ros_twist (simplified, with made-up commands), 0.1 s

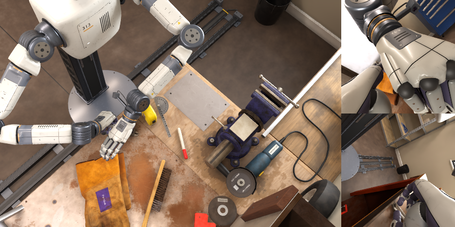R 375 -185 901, 34 23 -91, -50 87 3, 3, tips 17 33 106, 18 59 108, 7 44 63, -10 43 56, -22 42 51. L 456 -228 927, 21 -28 -94, -5 95 -29, 96, tips 14 36 105, 21 -129 107, 4 -130 108, -12 -131 104, -30 -124 85. Base. Camera 843 -421 2329, -22 30 -93, 72 70 5

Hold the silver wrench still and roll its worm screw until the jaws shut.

right_twist: {linear: {x: 0.000, y: 0.000, z: 0.000}, angular: {x: 0.00, y: 0.00, z: 0.00}}
right_gripper: {position: 0.000}
right_thumb: {thumb_x: 0.000, thumb_y: 0.000, thumb_z: 0.000}
right_index: {index_x: 0.000, index_y: 0.000, index_z: 0.000}
right_middle: {middle_x: 0.000, middle_y: 0.000, middle_z: 0.000}
right_ring: {ring_x: 0.000, ring_y: 0.000, ring_z: 0.000}
right_little: {little_x: 0.000, little_y: 0.000, little_z: 0.000}
left_twist: {linear: {x: 0.030, y: 0.009, z: 0.008}, angular: {x: 0.00, y: 0.00, z: 0.00}}
left_gripper: {position: 0.096}
left_thumb: {thumb_x: 0.012, thumb_y: 0.003, thumb_z: 0.007}
left_index: {index_x: 0.000, index_y: 0.000, index_z: 0.000}
left_middle: {middle_x: 0.000, middle_y: 0.000, middle_z: 0.000}
left_ring: {ring_x: 0.000, ring_y: 0.000, ring_z: 0.000}
left_little: {little_x: 0.000, little_y: 0.000, little_z: 0.000}
cmd_vel: {linear: {x: 0.000, y: 0.000}, angular: {z: 0.00}}
